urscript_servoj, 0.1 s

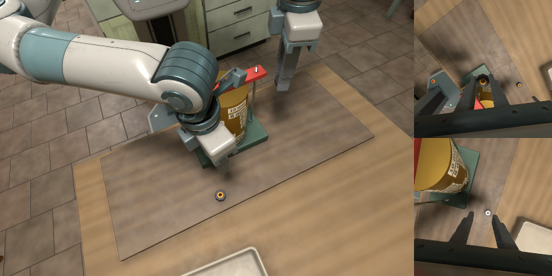R joints 96 11 -95 65 -80 85 -49, 723 -14 188, -1 9 -100, 97 22 1, 47. L joints 102 36 -90 96 -80 95 131, 628 185 270, 1 0 -100, 94 -34 1, 30. Torso joints 678. Base. Camera 944 -65 644, -53 9 -84, 33 94 -10
servoj([1.6711, 0.1969, -1.6594, 1.1409, -1.3908, 1.4784, -0.8628]) # right
rq_move(161) # right
servoj([1.7889, 0.6197, -1.5791, 1.6769, -1.3948, 1.6615, 2.2831]) # left
rq_move(195) # left
set_torso([0.678])
set_base([0.000, 0.000, 0.0000])

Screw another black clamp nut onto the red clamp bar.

servoj([1.5943, 0.1410, -1.7068, 1.0275, -1.4553, 1.4361, -0.9541]) # right
servoj([1.8418, 0.6209, -1.5574, 1.7885, -1.3230, 1.6896, 2.5200]) # left
rq_move(255) # left
set_base([0.000, 0.000, 0.0001])
